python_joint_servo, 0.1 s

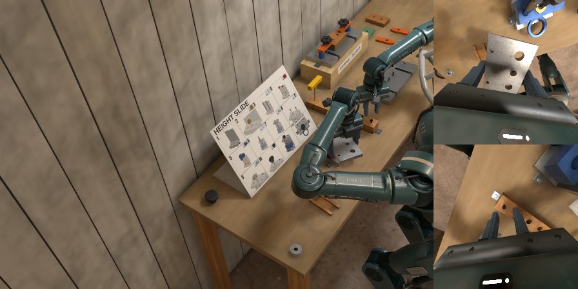R joints 104 46 -106 117 -84 81 -69, 395 -172 101, -1 0 -100, 67 75 -1, 30. L joints 99 38 -78 121 -75 102 51, 350 118 205, 0 1 -100, -55 -84 -1, 81. Torso joints 332. Base. Camera -235 1193 1531, 52 -46 -72, -77 -62 -15
right.servo_j([1.817, 0.811, -1.853, 2.048, -1.459, 1.410, -1.210])
right.gripper.move(0.030)
left.servo_j([1.723, 0.670, -1.362, 2.103, -1.310, 1.775, 0.893])
left.gripper.move(0.081)
torso.move(0.332)
base.move(0.000, 0.000, 0.000)

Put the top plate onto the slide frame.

right.servo_j([1.796, 0.824, -1.864, 2.056, -1.486, 1.395, -1.255])
left.servo_j([1.755, 0.641, -1.375, 2.076, -1.284, 1.764, 0.733])
left.gripper.move(0.071)
